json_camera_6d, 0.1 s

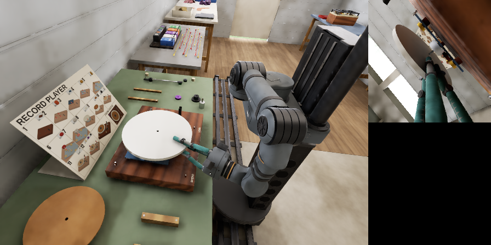R -29 75 710, -85 -40 35, -7 74 66, 20. Base. Camera 651, 6 -75 -66
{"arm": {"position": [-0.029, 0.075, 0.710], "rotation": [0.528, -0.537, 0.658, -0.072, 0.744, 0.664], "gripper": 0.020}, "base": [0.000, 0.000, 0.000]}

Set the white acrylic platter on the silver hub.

{"arm": {"position": [-0.029, 0.080, 0.716], "rotation": [0.529, -0.535, 0.658, -0.093, 0.734, 0.672], "gripper": 0.000}, "base": [0.000, 0.000, 0.000]}
